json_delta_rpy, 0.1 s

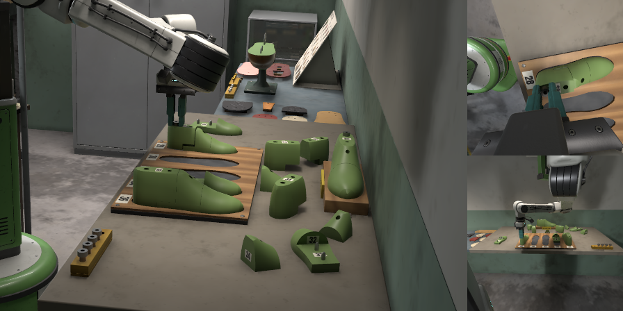R 306 364 84, -3 3 -100, 71 71 0, 15. Base. Camera 1746 -655 566, -73 61 -31, 63 78 5

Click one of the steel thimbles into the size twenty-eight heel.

{"arm": {"position": {"x": 0.0, "y": 0.0, "z": -3.0}, "grip": 0.32}}
